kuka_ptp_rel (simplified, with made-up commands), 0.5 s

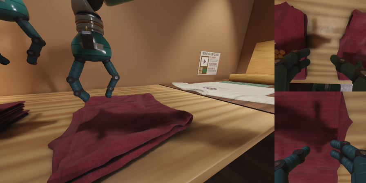R joints 131 24 -88 86 -73 79 155, 436 112 98, -1 0 -100, -37 93 0, 40, tips 0 -29 146, 12 28 146, -12 28 147. L joints 132 96 -90 116 -69 92 -20, 434 308 191, 1 0 -100, 38 -93 0, 40, tips 0 29 145, 12 -28 146, -12 -28 146. Torso joints 390. Base. Head 0 14. Camera 189 0 165, 97 0 -24, 0 -100 0

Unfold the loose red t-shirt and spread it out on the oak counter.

R: PTP_REL {A1 -0.41, A2 -4.56, A3 -0.24, A4 -5.50, A5 -0.28, A6 -0.04, A7 -1.02}
R: GRIP(40.3)
L: PTP_REL {A1 -0.71, A2 7.21, A3 1.01, A4 2.77, A5 -0.08, A6 1.86, A7 -4.05}
L: GRIP(40.5)
